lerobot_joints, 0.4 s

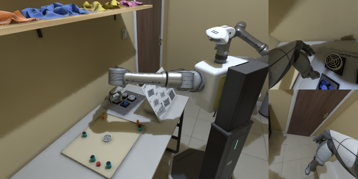R joints -14 84 52 128 90 -91 31, 425 -522 363, 0 0 -100, 100 0 0, 104, tips 9 -10 133, 25 112 135, 7 113 135, -11 113 131. L joints 70 79 -84 95 -120 86 -62, 571 501 70, 0 1 -100, -16 -99 -1, 72, tips 11 -7 134, 26 -95 136, 7 -96 136, -11 -44 72. Torso joints 666. Base. Camera -539 856 819, 78 -38 -49, -46 -89 -5
{"right_j1.pos": -14.3, "right_j2.pos": 84.4, "right_j3.pos": 51.7, "right_j4.pos": 127.9, "right_j5.pos": 90.3, "right_j6.pos": -91.2, "right_j7.pos": 30.6, "right_grip.pos": 100, "right_thumb_x.pos": 8.8, "right_thumb_y.pos": -10.0, "right_thumb_z.pos": 133.1, "right_index_x.pos": 24.9, "right_index_y.pos": 112.2, "right_index_z.pos": 134.9, "right_middle_x.pos": 6.5, "right_middle_y.pos": 112.7, "right_middle_z.pos": 135.3, "right_ring_x.pos": -11.4, "right_ring_y.pos": 113.1, "right_ring_z.pos": 131.3, "left_j1.pos": 70.1, "left_j2.pos": 79.1, "left_j3.pos": -84.0, "left_j4.pos": 95.4, "left_j5.pos": -120.2, "left_j6.pos": 85.9, "left_j7.pos": -61.7, "left_grip.pos": 70, "left_thumb_x.pos": 11.4, "left_thumb_y.pos": -7.0, "left_thumb_z.pos": 134.2, "left_index_x.pos": 26.2, "left_index_y.pos": -94.8, "left_index_z.pos": 135.9, "left_middle_x.pos": 6.7, "left_middle_y.pos": -95.9, "left_middle_z.pos": 135.6, "left_ring_x.pos": -10.7, "left_ring_y.pos": -43.6, "left_ring_z.pos": 71.6, "t1.pos": 665.6, "forward.pos": 0.0, "left.pos": 0.0, "turn_left.pos": 0.0}

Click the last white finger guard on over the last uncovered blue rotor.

{"right_j1.pos": -14.3, "right_j2.pos": 84.5, "right_j3.pos": 51.4, "right_j4.pos": 127.8, "right_j5.pos": 90.1, "right_j6.pos": -91.0, "right_j7.pos": 30.6, "right_grip.pos": 100, "right_thumb_x.pos": 8.8, "right_thumb_y.pos": -9.9, "right_thumb_z.pos": 133.1, "right_index_x.pos": 24.9, "right_index_y.pos": 112.2, "right_index_z.pos": 134.9, "right_middle_x.pos": 6.5, "right_middle_y.pos": 112.7, "right_middle_z.pos": 135.4, "right_ring_x.pos": -11.4, "right_ring_y.pos": 113.0, "right_ring_z.pos": 131.4, "left_j1.pos": 65.5, "left_j2.pos": 93.4, "left_j3.pos": -85.0, "left_j4.pos": 107.9, "left_j5.pos": -123.2, "left_j6.pos": 77.2, "left_j7.pos": -66.0, "left_grip.pos": 68, "left_thumb_x.pos": 11.3, "left_thumb_y.pos": -7.4, "left_thumb_z.pos": 134.2, "left_index_x.pos": 26.0, "left_index_y.pos": -94.3, "left_index_z.pos": 135.9, "left_middle_x.pos": 6.7, "left_middle_y.pos": -93.9, "left_middle_z.pos": 135.6, "left_ring_x.pos": -10.7, "left_ring_y.pos": -43.6, "left_ring_z.pos": 71.8, "t1.pos": 665.8, "forward.pos": -0.1, "left.pos": 0.0, "turn_left.pos": 0.0}
